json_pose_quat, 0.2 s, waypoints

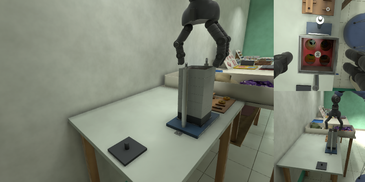R 623 -220 239, -5 -8 -100, -89 46 1, 104, tips 0 -65 176, 15 61 178, -15 61 178. Camera 657 305 286, 34 -90 -29, -94 -33 -6
{"arm": {"position": [0.623, -0.220, 0.239], "rotation": [0.041, 0.520, -0.853, 0.021], "gripper": 0.104, "thumb": [0.000, -0.065, 0.176], "index": [0.015, 0.061, 0.178], "middle": [-0.015, 0.061, 0.178]}}

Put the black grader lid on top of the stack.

{"arm": {"position": [0.623, -0.220, 0.241], "rotation": [0.042, 0.520, -0.853, 0.020], "gripper": 0.106, "index": [0.015, 0.064, 0.178], "middle": [-0.015, 0.064, 0.178]}}
